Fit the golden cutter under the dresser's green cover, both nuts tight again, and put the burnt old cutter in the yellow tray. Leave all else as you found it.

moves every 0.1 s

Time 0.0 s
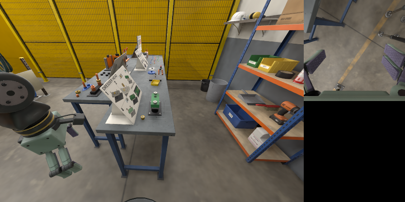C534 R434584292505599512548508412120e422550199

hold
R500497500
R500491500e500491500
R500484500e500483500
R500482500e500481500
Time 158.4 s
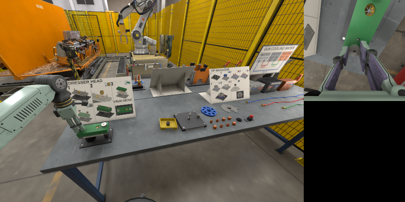C534 R400605337500600501545501411025e406563249

R500501499499563500500
R500501500500563500500e500501500
R500501499500563500500e501495499
R500501500500563500500
R500501500500562500500
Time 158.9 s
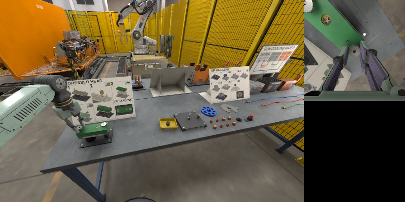C534 R400605337501600500440501420025e406562248

R500501500500563501500
R500501500500558501500
R500501500500538500500
hold
hold
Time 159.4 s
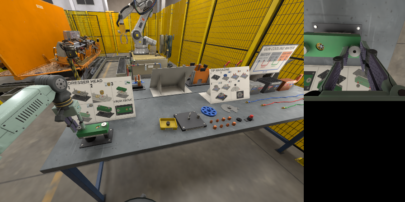C534 R400605337500600500403500475025e405565249

R500501500500500500500
R500501500500500500510
hold
hold
hold
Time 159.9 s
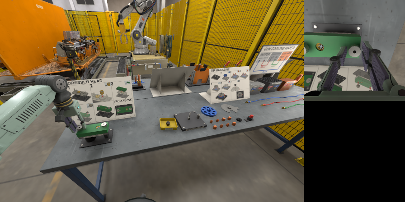C534 R400606337500600500403500475035e405565249

R500500500500496500500
R500500500500475500500
R500500500500452500500
R500500500500439500500
R500500500500438500500
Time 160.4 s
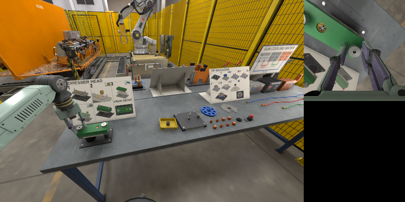C534 R400606337500600500432500427035e406563249

R500500500500438500500
R500499500500436500500
R500499500500437500500
R500500500500437500500e505484498
R500500500500437500500
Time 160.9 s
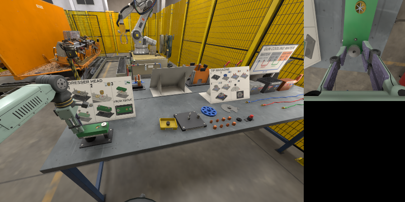C534 R401606337500600500546500411035e408556248

R500499500500437500500
R500499500501437500500
R499500500501436500500e501496499
R500500500500436500500e500500499
R500500500500437500500e500500500
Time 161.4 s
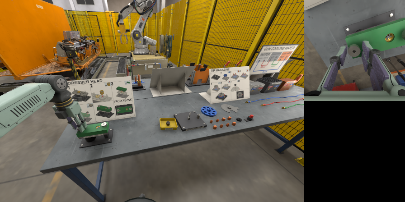C534 R400605337500600500600500503035e409552247

R500500500500437500500e500501500
R500500500500438500500
R500500500500437500500e500500500
R500499500500436500500e499501500
R500500500500437500500
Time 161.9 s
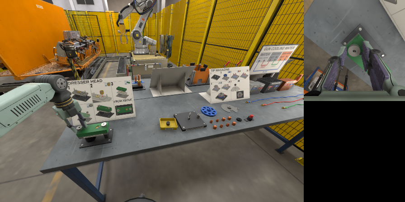C534 R400605337500600500551500586035e409552248

R500500500500437500500e500501500
R500500500500437500500
R500501500500442500484e500500499
R500499500500463500500
R500500500500484500500
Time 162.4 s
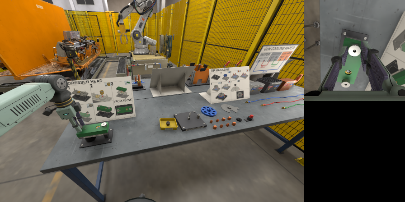C534 R400605337500600500455500589027e409551248

hold
hold
hold
R500500500500504500500
R500500500500525500500
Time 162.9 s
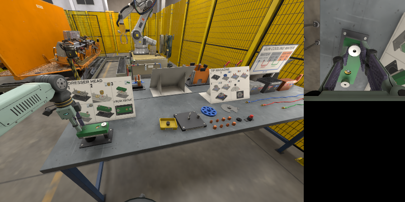C534 R400605337500600500458500591025e410551248

R500500500500548500500
R499500500500561500500
R499500500500562500500
R499500500500564500500e495517502
R500501500500563500500
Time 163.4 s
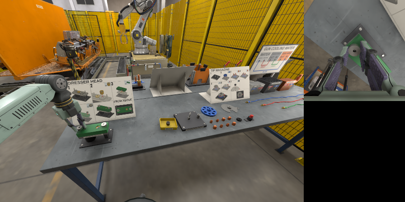C534 R400605337500600500559500580025e407557248

R500501501500563500500
R500501501500563500500
R500501501500564500500
R500501501500563500500e500499499
R500501501500564500500
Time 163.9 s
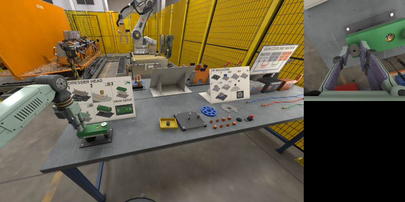C534 R400605337500600500600500492025e406562249

R501501501500563500500
R501501501500563500500e500502500
R501501500500564500500e501495499
R501501500500564500500
R501501500500564500500
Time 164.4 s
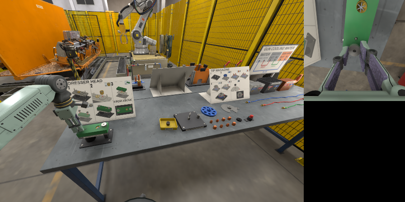C534 R400606337500600500526500404025e406562248

R501501500500564500500e501497500
R501501500500564500500
R501501500500563500500
R501501500499564500500
R501501499499565500500
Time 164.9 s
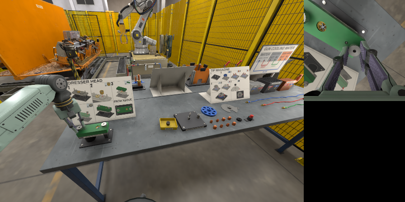C534 R400605337500600500425500434025e406564249

R501501499499560500500
R501501499500539500500
R500501499500516500500
hold
hold
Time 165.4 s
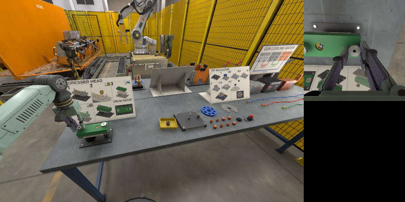C534 R400605337500600501403500475025e405566249

R500501499499500500510
hold
hold
hold
R500499500500495500500
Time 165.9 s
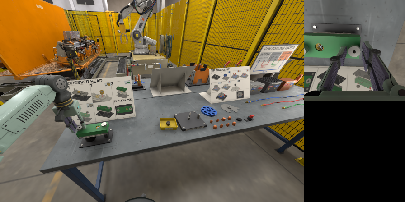C534 R400606337500600500403500475035e405566250

R500500500500475500500
R500500500500452500500
R500500500500440500500e502489497
R500499500500437500500
R500500500501436500500
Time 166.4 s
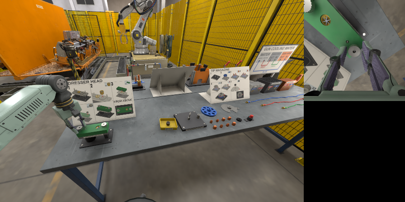C534 R400606337500600500459500409035e406562249

R500500500501437500500
R500500500500437500500
R500500500500436500500
R501500500500437500500
R500500500500437500500e505485498
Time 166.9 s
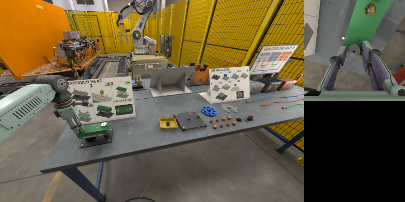C534 R400606337500600500564500423035e407557248

R500499500501437500500
R500500500501436500500
R500500500500437500500e502495500
R500500500500437500500e500500501
R500500500500437500500e500500500
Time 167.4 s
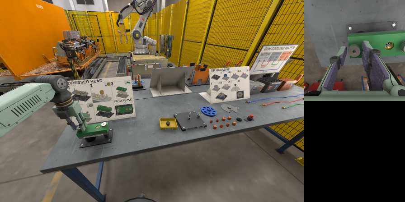C534 R400606337500600500597500526035e409552248

R500500500500438500500e500501500
R500500500500438500500
R500500500500437500500e500500500
R500499500500437500500e500499499
R500500500501436500500e498505500
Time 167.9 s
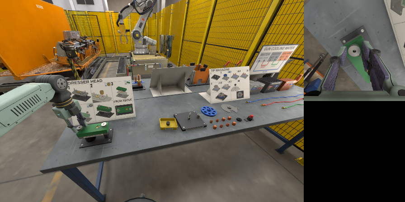C534 R400606337500600500521500598035e409551248

R500500500500437500500e499503500
R500500500500440500484
R500500500500461500500
R500500500500485500500
R500501500500497500500
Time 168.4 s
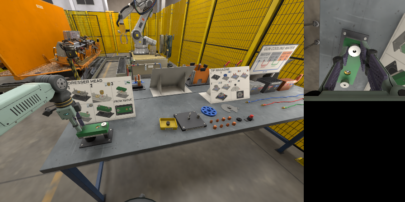C534 R400605337500600500454500589026e410550247

R500500500
hold
R500500500500504500500
R500500500500525500500
R500500500500548500500
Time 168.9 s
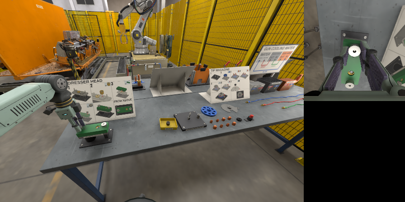C534 R400605337500600500475500597025e409551247

R500500500500560500500
R500500500500563500500
R500500500500564500500
R500500500500563500500
R500500501500563500500
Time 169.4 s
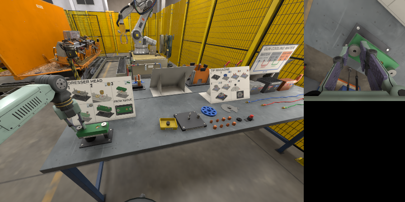C534 R400605337500600500576500565025e407558248

R500500501500564500500
R500500501500563500500
R500500501500564500500e499504501
R501500501500563500500e500499500
R501500500500564500500
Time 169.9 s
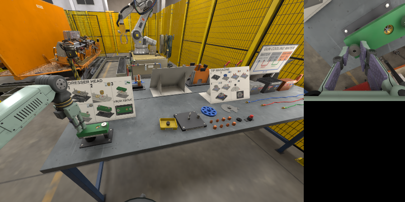C534 R400606337500600500592500460025e406562249

R501500500500563500500
R501500500500563500500e501497500
R501500500500564500500
R501500500500563500500
R501500500500564500500e500500499
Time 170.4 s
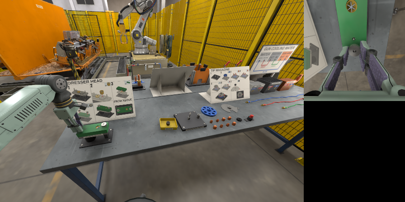C534 R400606337500600500504500400025e406563249

R501500500500564500500e502492499
R501501500500563500500
R501501499500564500500
R501501499500563500500
R501501499500559500500
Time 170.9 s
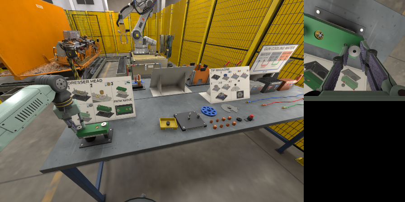C534 R400606337500600500412500453025e406564249

R501501499500538500500
R500500499500516500500
hold
hold
R500500499499499500510
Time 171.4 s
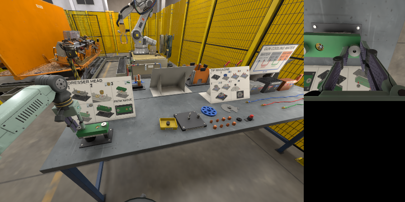C534 R400606337500600500403500475025e405565249

hold
hold
hold
R500500500500496500500
R500500500500475500500
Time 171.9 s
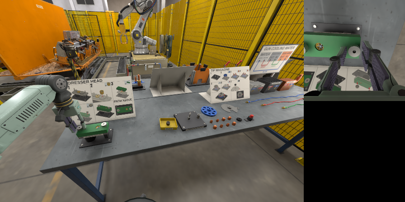C534 R400606337500600500405500470035e405565249

R500500500500452500500
R500500500500439500500
R500500500501438500500
R500500500501436500500
R500500500500437500500
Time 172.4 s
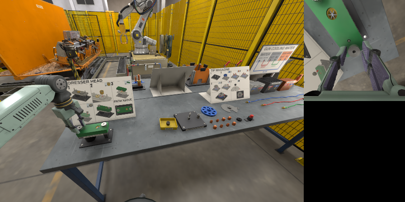C534 R400606337500600500481500402035e406561248

R500500501500437500500
R500500501500438500500
R500500500500437500500
R500500500500436500500
R500500500500437500500e506483498
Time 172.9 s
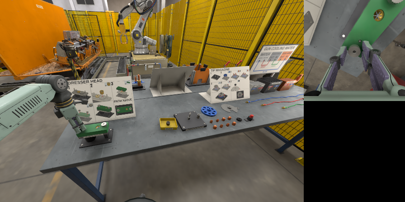C534 R400606337500600500579500439035e408554248

R500500500500437500500e503491498
R500499499501436500500e501496498
R500500500501437500500
R500500500500436500500e500500500
R500500500500437500500e499502501
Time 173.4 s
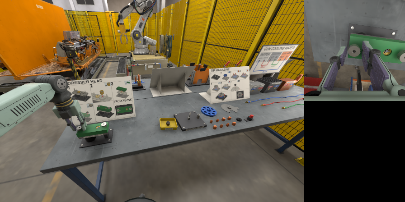C534 R400606337500600500589500545035e409551247

R500501500500436500500e499503500
R500500500500436500500e500501500
R500499500500436500500e500500500
R500500500500436500500e499503500
R500500500500437500500
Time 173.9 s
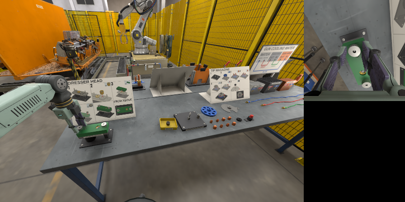C534 R400606337500600500498500600035e409552248

R500500500500441500484e501498500
R500499500500460500500
hold
hold
R500500500500500500500
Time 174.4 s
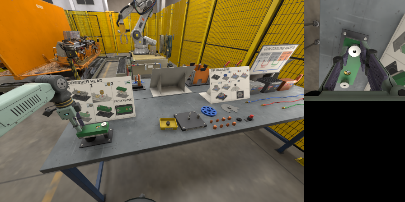C534 R400606337500600500454500589025e409551247

hold
R500500500500504500500
R500500500500525500500
R500500500500548500500
R500500500500560500500
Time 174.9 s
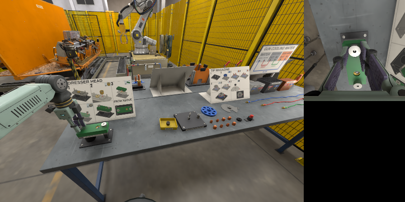C534 R400606337500600500496500600025e409553247

R500500500500563500500
R500500500500564500500
R500500501500563500500e495517503
R500500501500564500500
R500500501500564500500
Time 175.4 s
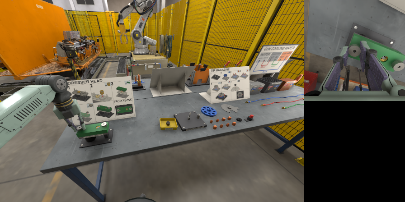C534 R400606337500600500588500547025e406561248

R500500501500564500500
R501500501500564500500e501497500
R501500500500563500500
R501501500500564500500
R501501500500564500500e499503501
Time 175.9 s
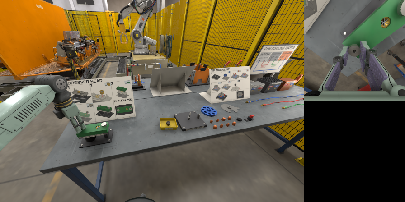C534 R400606337500600500587500450025e406563249

R501501500500564500500e501494499
R501501500500564500500
R501501500500564500500
R501501500500563500500e501497499
R501501500500564500500
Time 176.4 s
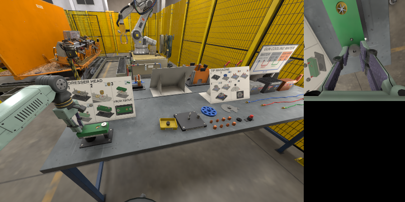C534 R400606337500600500482500402025e406562249

R501501499500564500500
R501501499500564500500
R501501499500564500500
R500501499499560500500
R500501499499539500500
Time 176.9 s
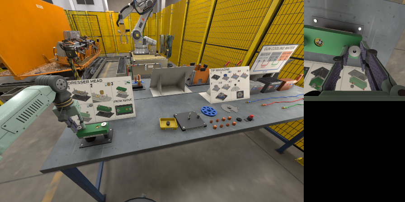C534 R400606337500600500405500470025e405566249

hold
R500501499500502500500
hold
R500500500
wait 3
R500500500500500500510
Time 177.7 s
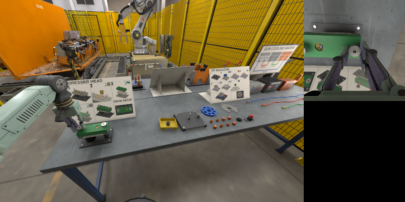C534 R400606337500600500403500475025e405566250

hold
hold
hold
R500500500500498500500
R500500500500480500500e503484497
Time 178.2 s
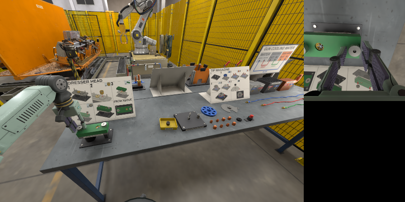C534 R400606337500600500403500474035e405566250

R500500499500456500500
R500500499500441500500e505479496
R500501500500437500500
R500500500500437500500
R500499500500437500500e502493499
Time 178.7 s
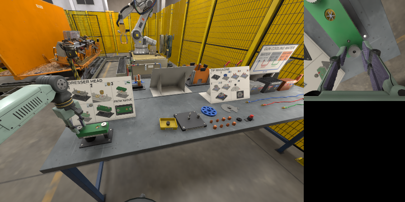C534 R400606337500600500465500406035e407557248

R500500500500436500500
R500500500500438500500
R500500500501437500500
R500499500501437500500
R500500500500437500500e503492499
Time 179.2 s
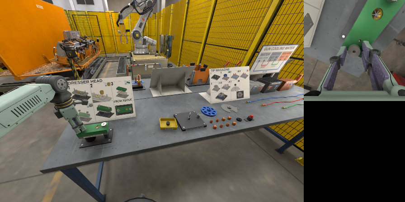C534 R400606337500600500577500436035e409552247

R500500500500438500500e501498500
R500500500500436500500e499504500
R500500500500437500500
R500500500500438500500e498504500
R500500500500437500500
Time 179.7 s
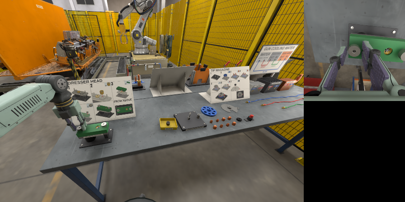C534 R400606337500600500591500541035e409552248

R500501500500438500500e499502499
R500500500500436500500e500501499
R500500500500437500500
R500500500500436500500e500501500
R500499500500438500500e500500500
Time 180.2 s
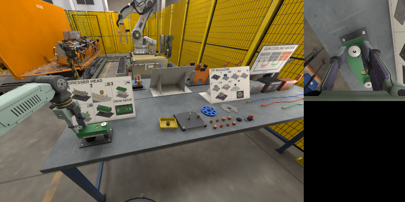C534 R400606337500600500502500600035e409551248

R500500500500437500500e500500500
R500500500500437500500e499502500
R500500500500438500483
R500500500500457500500
R500499500500481500500
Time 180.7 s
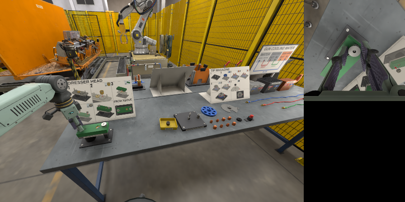C534 R400606337500600500421500561026e410550247

hold
hold
hold
hold
hold
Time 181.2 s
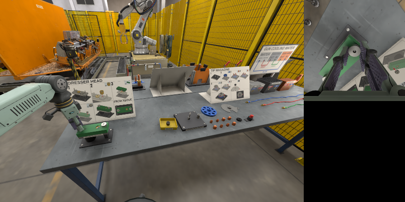C534 R400606337500600500420500560025e410550247

R500500500500522500500
R500500500500543500504
R500501500500553500500
R500501500500555500500
R500501500500555500500
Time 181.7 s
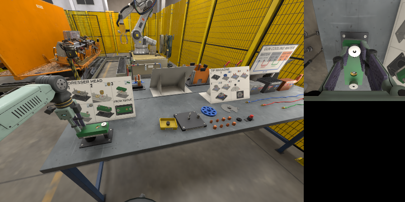C534 R400606337500600500485500599025e408555248

R500501500500554500500
R500501500500554500500e496514502
R500501500500555500500
R500501500500555500500
R500501500500556500500
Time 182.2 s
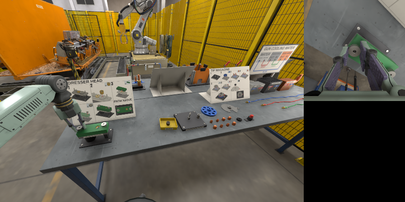C534 R400606337500600500565500576025e406560248

R500501500500556500500
R500501500500554500500e499503500
R500501500500554500500e501496499
R500501500500554500500
R500501500500556500500
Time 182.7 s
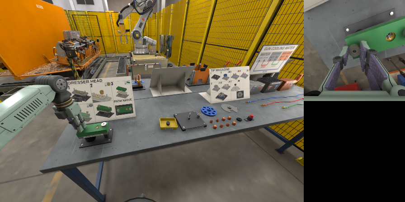C534 R400606337500600500598500478025e406562249

R501501500500555500500e500499500
R501501500500554500500e501494499
R501501500500555500500
R501501500500555500500
R501501500500556500500e499505501
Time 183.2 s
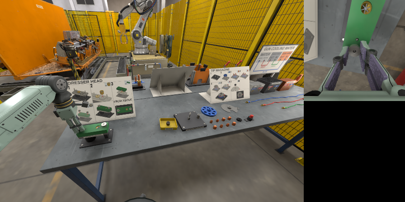C534 R400606337500600500538500407025e406563249

R501501500500555500500e501496500
R501501500500554500500
R500501500500543500500
R501501499500530500500
R501501499500524500500
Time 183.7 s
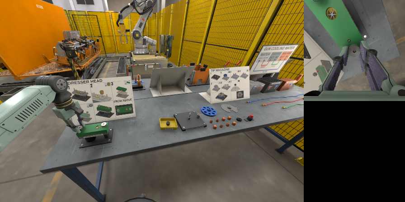C534 R400606337500600500464500407025e406563249

R500501499500522500500
R500501499500522500500
R500501500500522500500e501494499
R500501500500522500500e503487498
R500501499500522500500
